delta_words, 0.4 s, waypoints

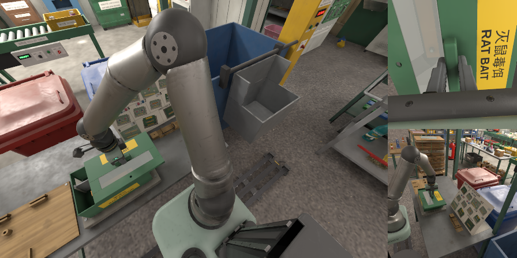R -302 572 262, 0 100 0, -58 0 82, 15. Base. Camera 722, 0 80 59, 100 0 0

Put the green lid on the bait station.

R left 59 up 1 near 38 cw 1 close 15
